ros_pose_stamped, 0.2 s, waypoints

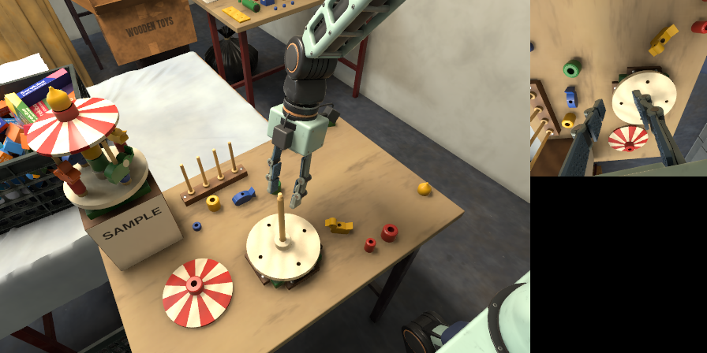R 477 94 112, -7 26 -96, -97 -26 0, 52. Base. Camera 105 330 656, 59 -31 -75, -53 -85 -7
pose: {position: {x: 0.4769, y: 0.0943, z: 0.1115}, orientation: {x: -0.786, y: 0.604, z: 0.109, w: 0.081}}
gripper: {position: 0.0518}
base: {forward: 0.0000, left: 0.0000, turn_left: 0.000}

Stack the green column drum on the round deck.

pose: {position: {x: 0.5160, y: 0.0817, z: 0.1015}, orientation: {x: -0.808, y: 0.587, z: 0.045, w: 0.035}}
